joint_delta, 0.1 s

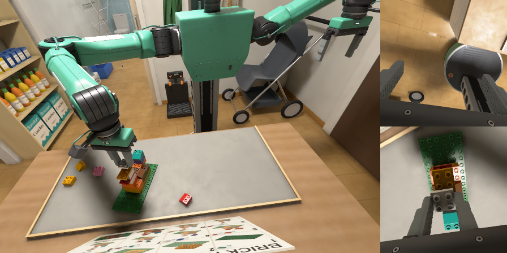R joints 105 64 -107 97 -84 85 51, 586 -418 158, 1 1 -100, -33 -95 -1, 31. L joints -7 116 25 126 -59 88 -138, 398 369 320, 0 0 -100, 0 -100 0, 110. Torso joints 611. Base. Camera 954 -251 567, -76 9 -65, 17 98 -7

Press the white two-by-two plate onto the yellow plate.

R494503499492493494493487 L500500500500500500500500
